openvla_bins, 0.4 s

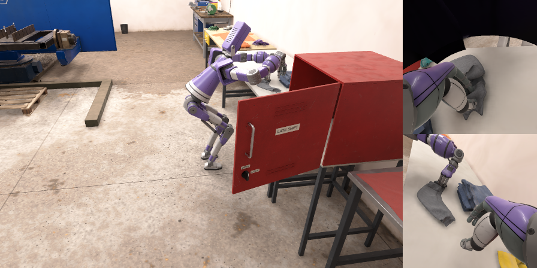R 644 -483 2354, 5 82 56, 52 -50 69, 42, tips 15 18 125, 21 75 125, 4 75 126, -12 76 122. L 632 -531 2794, -2 90 44, 37 -40 84, 17, tips 15 -32 123, 21 -64 125, 4 -63 125, -13 -59 122. Base. Camera 1742, 0 -87 -50

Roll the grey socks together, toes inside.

128 128 128 128 128 128 111 128 128 128 128 128 128 128 128 128 128 128 128 128 131 128 128 128 128 53 128 130 129 128 127 128 128 128 128 128 125 128 128 128 128
